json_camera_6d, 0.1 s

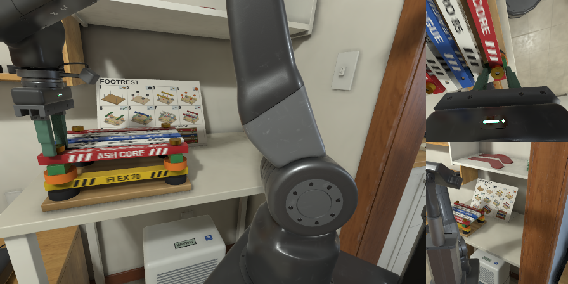R -330 9 431, -4 95 30, 17 30 -94, 38. Base. Camera 286, 4 -95 -30
{"arm": {"position": [-0.330, 0.009, 0.431], "rotation": [0.984, -0.012, 0.178, 0.173, 0.303, -0.937], "gripper": 0.038}, "base": [0.000, 0.000, 0.000]}

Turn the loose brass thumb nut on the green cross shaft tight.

{"arm": {"position": [-0.330, 0.009, 0.431], "rotation": [0.976, -0.025, 0.216, 0.213, 0.302, -0.929], "gripper": 0.038}, "base": [0.000, 0.000, 0.000]}
